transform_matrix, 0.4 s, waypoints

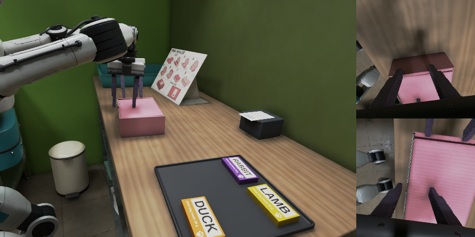R 482 -31 88, -8 4 -100, 94 -34 -9, 64. L 570 80 84, -12 -35 -93, 94 -33 0, 64. Base. Camera 168 -802 358, 56 74 -37, 81 -59 5
right matrix: 0.342 0.937 -0.079 0.482 0.940 -0.339 0.038 -0.031 0.009 -0.087 -0.996 0.088; gripper: 0.064
left matrix: 0.307 0.944 -0.122 0.570 0.875 -0.330 -0.354 0.080 -0.375 0.002 -0.927 0.084; gripper: 0.064
base: 0.000 0.000 0.000

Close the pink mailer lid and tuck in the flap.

right matrix: 0.333 0.943 0.022 0.512 0.943 -0.333 0.004 -0.062 0.011 0.019 -1.000 0.134; gripper: 0.046
left matrix: 0.312 0.943 -0.117 0.572 0.880 -0.333 -0.338 0.084 -0.358 0.003 -0.934 0.127; gripper: 0.065
